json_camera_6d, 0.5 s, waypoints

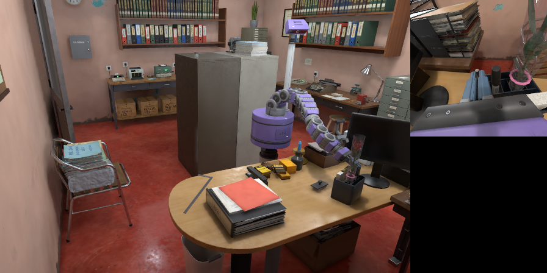R 843 166 1528, 59 64 -49, -76 23 -61, 7. Base. Camera 887, 0 -93 -37
{"arm": {"position": [0.843, 0.166, 1.528], "rotation": [0.275, -0.733, -0.623, -0.759, 0.232, -0.608], "gripper": 0.007}, "base": [0.000, 0.000, 0.000]}

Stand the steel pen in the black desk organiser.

{"arm": {"position": [0.843, 0.174, 1.531], "rotation": [0.275, -0.733, -0.622, -0.760, 0.231, -0.608], "gripper": 0.000}, "base": [0.000, 0.000, 0.000]}
